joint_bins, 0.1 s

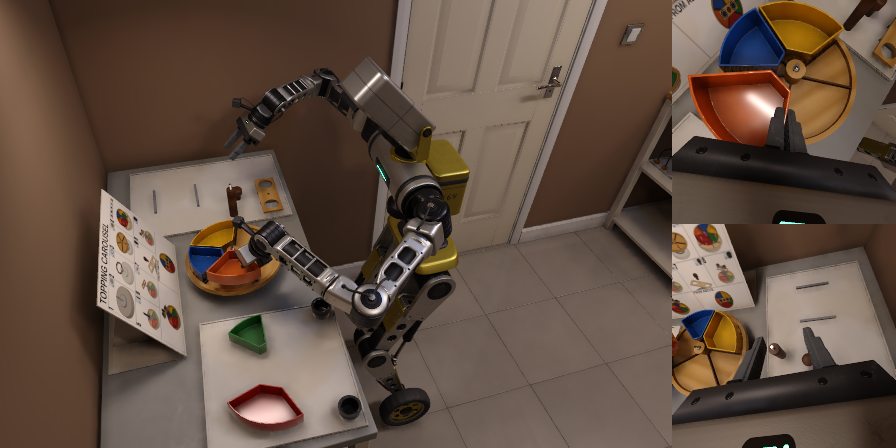R joints 105 71 -88 118 -109 67 44, 512 -284 236, 71 9 -70, 13 -99 0, 52. L joints 74 41 -67 97 -94 70 -11, 521 90 129, 26 -51 -82, -89 -46 0, 3. Torso joints 418. Base. Camera 579 1116 1188, -21 -71 -68, -97 26 3

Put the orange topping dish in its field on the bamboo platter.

128 128 128 128 128 128 128 121 128 124 127 125 126 127 129 0 128 128 128 128
